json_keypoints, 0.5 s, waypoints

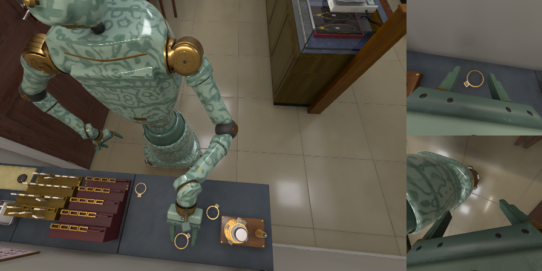R 127 -320 546, -10 23 -97, 48 -84 -25, 110. L 618 244 920, 76 -8 -65, -11 -99 0, 62. Base. Camera 539 338 1650, -40 -6 -92, -6 100 -4
{"right": {"points": [138.5, -347.7, 662.0, 95.6, -265.1, 562.1, 157.9, -374.5, 529.6]}, "left": {"points": [527.0, 253.6, 997.4, 613.7, 203.0, 919.8, 622.5, 284.8, 919.9]}, "base": [0.0, 0.0, 0.000]}

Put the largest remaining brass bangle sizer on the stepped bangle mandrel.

{"right": {"points": [138.5, -347.7, 662.0, 95.6, -265.2, 562.2, 157.9, -374.5, 529.6]}, "left": {"points": [539.6, 243.9, 961.2, 625.1, 190.2, 884.4, 636.8, 271.6, 884.5]}, "base": [-0.1, 0.1, 0.000]}
